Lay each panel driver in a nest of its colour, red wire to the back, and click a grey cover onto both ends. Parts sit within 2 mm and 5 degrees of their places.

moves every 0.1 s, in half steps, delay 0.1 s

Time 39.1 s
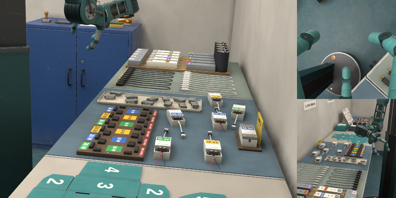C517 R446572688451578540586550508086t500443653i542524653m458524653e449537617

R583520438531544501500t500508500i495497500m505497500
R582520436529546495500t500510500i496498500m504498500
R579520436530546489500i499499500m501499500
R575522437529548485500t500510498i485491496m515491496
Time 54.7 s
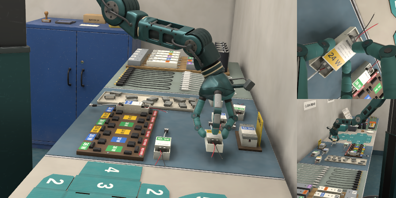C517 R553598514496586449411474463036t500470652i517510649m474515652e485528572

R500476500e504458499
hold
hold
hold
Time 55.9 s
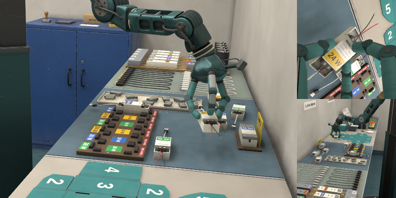C517 R548590520504586449416475452036t500470652i517510649m474515652e478529577

R428502571500448503500
R423504577500442503500
R420504580500440503500
R420506580500438503500
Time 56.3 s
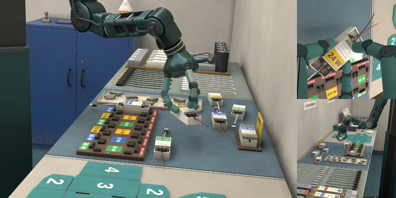C517 R534590535522586453441473424036t500470652i517510648m474515652e460539586

R420508580498438501500
R423510580500440500500
R420514580500440500500
R422516579500440500500
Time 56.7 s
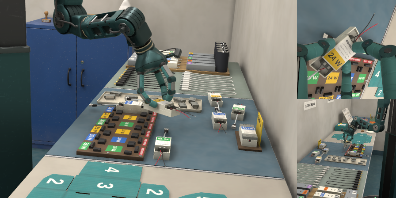C517 R518592552539585466478473406036t500470652i517510648m474515652e444543597

R422518576500442500500
R428520571501446502500
R438524561501454502500
R451528551503462500500
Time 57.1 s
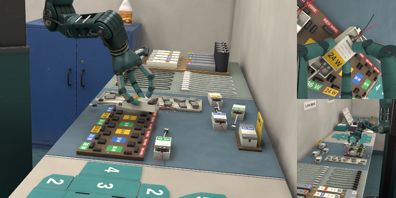C517 R503595568550585484516473405036t500470652i517510648m474515652e433543608

R466530534504474502500
R480528520502484503500
R492518509501492502500
R497508502
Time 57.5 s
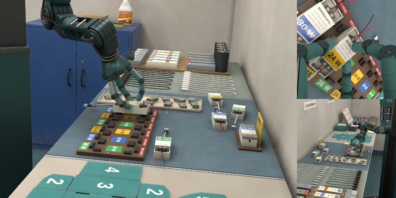C517 R497601575551586494532474409036t500470652i517510648m474515652e430542612

hold
hold
R500504500498502504500
R502510499
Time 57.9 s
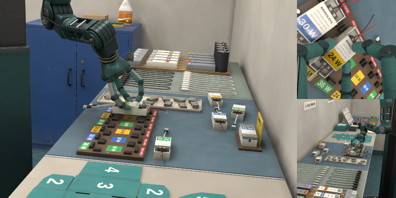C517 R497602575551586494533475409036t500470652i517510648m474515652e430542612

R502514499
R502514499
R500514500
R500512500
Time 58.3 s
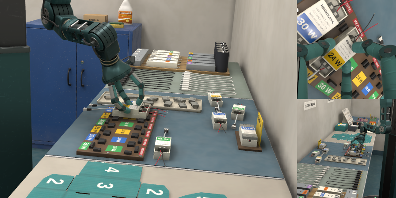C517 R497605574550587493532474409036t500470652i517510648m474515652e430542611

R500506500
hold
hold
hold
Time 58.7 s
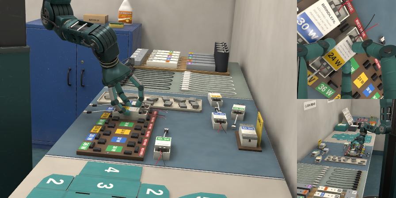C517 R497606574550586493532474409036t500470652i517510648m474515652e431542611

Rt500507498m509495497
R500502500t500502499m503498499
Rt500499500m499500500
R500500500t500499500i501501500m499501500
Rt500498500i502501500m498501500
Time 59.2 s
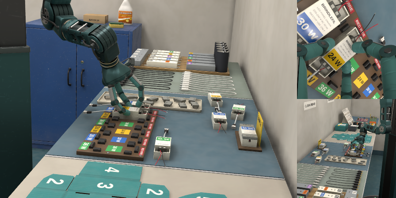C517 R497606574550586493532474409038t500468652i517510648m473516653e431542611

R500498500t500498500i503502500m498501500
R500488500t500495500i507504501m496502500
R499476498500502500500t500497500i507504502m498501500
R501468492501514502500t500494500i512507503m495503500
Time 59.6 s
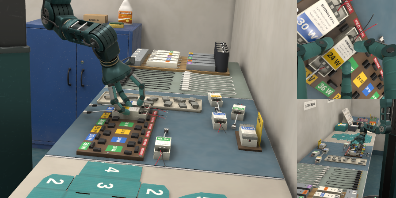C517 R497604574550586493532474409046t500465652i521512649m470517653e431542611

R505466484504528505500t500497500i510506503
R509472470507546509500i508505502
R514478459511560511500i505503501
R519484450514570515500
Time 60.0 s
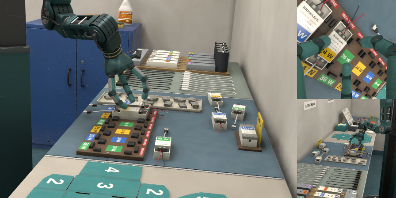C517 R498598569541590484505480402061t500461652i533519652m466520653e432542610

R521486446517576515500
R521490446519580515500
R521494446521580514500
R524496446523580513500
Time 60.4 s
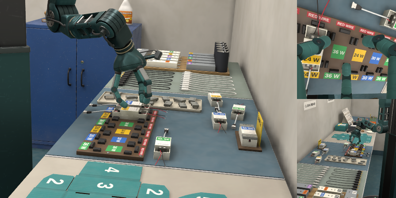C517 R502596557520596479455490411062t500461652i534520652m466520653e438543603

R527496446524580512500
R528496445524580512500
R528498445526580510500
R530500444526580510500
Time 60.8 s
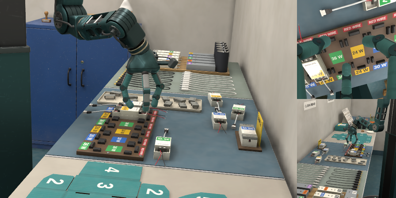C517 R507595548505599488418497443062t500461652i534520652m466520653e445543595

R530502444525580509500
R533504441526580508500
R532508440526580508500
R531510438525580506500
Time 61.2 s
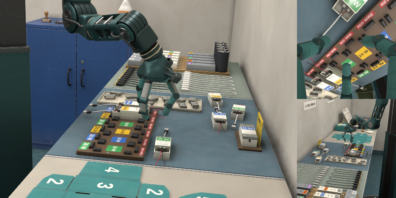C517 R513596536497600507400497495062t500461652i534520652m466520653e454540584

R530514441522576506500
R527518446519564505500
R521520456515552503500
R514524472511536504500
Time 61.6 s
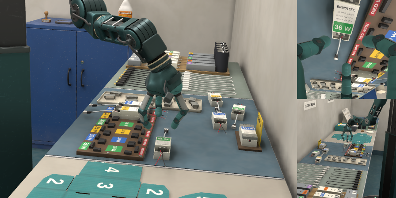C517 R518599525500597524410489542062t500461652i534520652m466520653e462534572

R508524484505520504500
R504514495501508502500
R502504499
hold
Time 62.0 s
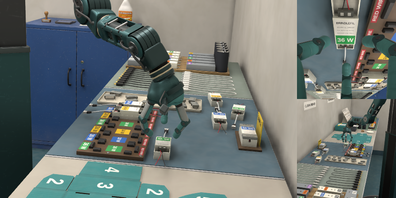C517 R520603522502596528417486554062t500461652i534520652m466520653e465531567

hold
R500512500500502500500
R503524500500504500500
R503528500
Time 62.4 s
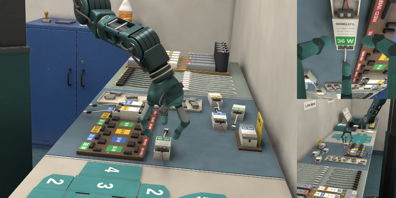C517 R520605522502596528417486555062t500461652i534520652m466520653e466530566

R502524499t500502500i498499500m503498500
R500516500t500508500i493496500m508496500
R500508500t500503500i499499500m502499500
R500504500t500504499i494497499m506497498
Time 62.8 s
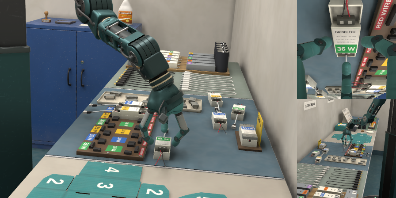C517 R520609522502596528418486555052t500466652i530517652m470517653e467530565

Rt500502500i499499500m502499500
Rt500504500i496498500m504498500
Ri497498501m503498501
Rt500504500i496498500m503498500
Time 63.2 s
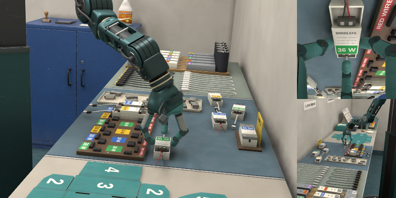C517 R521609522502596528418486555046t500468652i528516652m474515652e467529565

Rt500502499i497498499m502499499
Rt500505498i493496497m506497497
Rt500508497i489494496m509495496
R500498500i490494496
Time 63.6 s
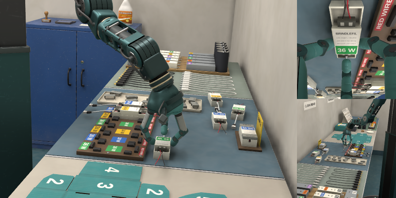C517 R520609522502596528418486555042t500469652i527515652m478513651e467530565

R500486500t500509497i489494496m506497498
R497472500499496498500
R486458498499482498500
R471454495500466500500
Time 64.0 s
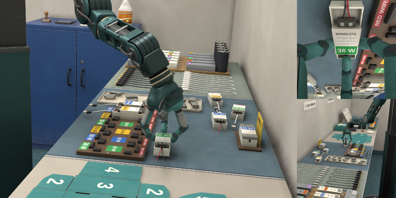C517 R519604522502596527415487551036t500470652i526515652m484509648e465531567

R454460490500448503500
R443468489501434504500
R436478486501422504500
R434486483501418504500
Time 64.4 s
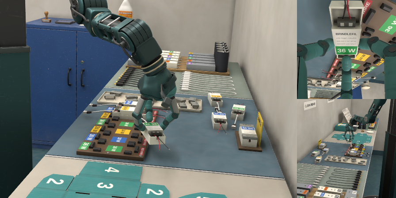C517 R508598520488596525402485511036t500470652i526515652m485509648e463530563

R432494482501416502500
R434496480501418502500
R437502481503420500500
R441506480502422499500
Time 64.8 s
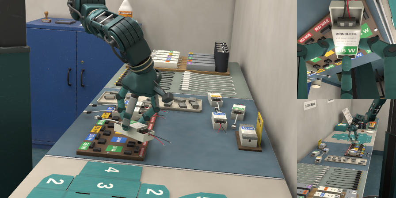C517 R496597516477596516409484461036t500470652i526515652m485509648e463527558

R448512482503432498500
R458514485503444498500
R469520489503458500500
R479522493500472500500
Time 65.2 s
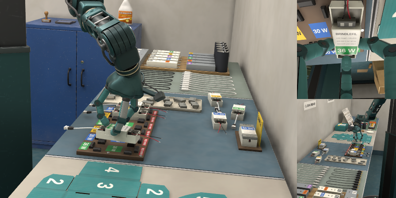C517 R486599512473596506435487425036t500470652i526515652m485509648e462524554

R492514496498486501500
R497506500
hold
R500500500500500500500
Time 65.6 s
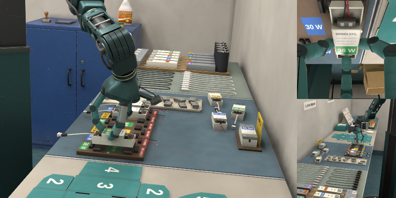C517 R484602512472596503442486419036t500470652i526515652m485509648e463523552

hold
hold
R501504502
R501510502
